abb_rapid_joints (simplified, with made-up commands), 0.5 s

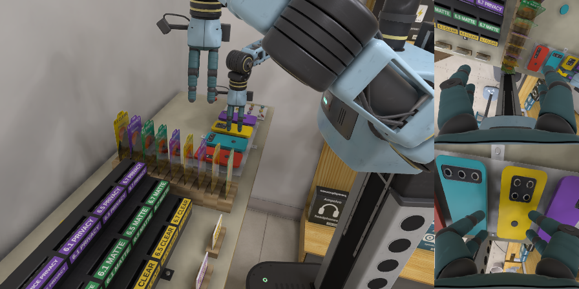R joints 86 92 -102 136 -100 80 -38, 311 -321 67, -3 1 -100, -14 -99 -1, 67, tips 19 -41 127, 19 41 126, -19 42 127, -19 -41 126. L joints 122 18 -94 87 -60 98 -20, 428 20 336, 0 0 -100, 0 -100 0, 112, tips 19 66 131, 19 -66 131, -19 -66 131, -19 66 131. Torso joints 672. Base. Camera 417 627 568, -4 -85 -53, -100 1 7
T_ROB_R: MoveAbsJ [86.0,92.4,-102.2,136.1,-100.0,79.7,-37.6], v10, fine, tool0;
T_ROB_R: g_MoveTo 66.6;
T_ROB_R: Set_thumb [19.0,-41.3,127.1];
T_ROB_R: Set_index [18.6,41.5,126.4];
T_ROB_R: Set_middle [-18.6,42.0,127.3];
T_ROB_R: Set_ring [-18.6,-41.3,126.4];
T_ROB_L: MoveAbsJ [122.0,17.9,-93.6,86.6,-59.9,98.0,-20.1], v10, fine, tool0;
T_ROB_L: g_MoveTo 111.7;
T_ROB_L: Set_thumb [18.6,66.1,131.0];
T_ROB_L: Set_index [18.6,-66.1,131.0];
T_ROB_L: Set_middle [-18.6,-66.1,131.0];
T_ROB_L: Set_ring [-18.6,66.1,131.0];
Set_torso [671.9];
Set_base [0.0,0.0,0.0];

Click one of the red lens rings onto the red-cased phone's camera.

T_ROB_R: MoveAbsJ [88.0,109.5,-104.7,132.0,-99.1,81.5,-71.4], v200, fine, tool0;
T_ROB_R: g_MoveTo 26.2;
T_ROB_R: Set_thumb [18.5,-19.5,109.0];
T_ROB_R: Set_index [18.6,20.1,109.1];
T_ROB_R: Set_middle [-18.6,20.9,109.3];
T_ROB_R: Set_ring [-18.6,-20.6,109.1];
T_ROB_L: MoveAbsJ [122.0,17.9,-93.6,86.6,-59.9,98.0,-20.2], v10, fine, tool0;
